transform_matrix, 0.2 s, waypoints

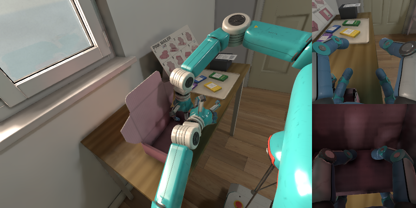R 483 -79 771, 8 -2 -100, 72 -69 7, 34, tips 0 -24 122, 25 0 122, 0 23 121, -23 0 122. L 380 -118 846, 4 -98 -21, -76 -16 63, 64, tips 0 40 123, 39 0 123, 0 -38 123, -39 0 123. Base. Camera 205 341 1273, 57 -55 -61, -78 -59 -20
right matrix: 0.693 0.717 0.075 0.483 0.720 -0.693 -0.020 -0.079 0.038 0.068 -0.997 0.771; gripper: 0.034; thumb: 0.000 -0.024 0.122; index: 0.025 0.000 0.122; middle: 0.000 0.023 0.121; ring: -0.023 0.000 0.122
left matrix: 0.651 -0.758 0.038 0.380 -0.134 -0.164 -0.977 -0.118 0.747 0.631 -0.208 0.846; gripper: 0.064; thumb: 0.000 0.040 0.123; index: 0.039 0.000 0.123; middle: 0.000 -0.038 0.123; ring: -0.039 0.000 0.123
base: 0.000 0.000 0.000

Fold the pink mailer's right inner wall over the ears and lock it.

right matrix: 0.692 0.718 0.073 0.484 0.721 -0.693 -0.018 -0.079 0.038 0.065 -0.997 0.770; gripper: 0.035; middle: 0.000 0.024 0.122; ring: -0.023 0.000 0.121
left matrix: 0.652 -0.758 0.038 0.382 -0.134 -0.164 -0.977 -0.117 0.747 0.632 -0.208 0.845; gripper: 0.094; index: 0.040 0.000 0.123; middle: 0.000 -0.068 0.119
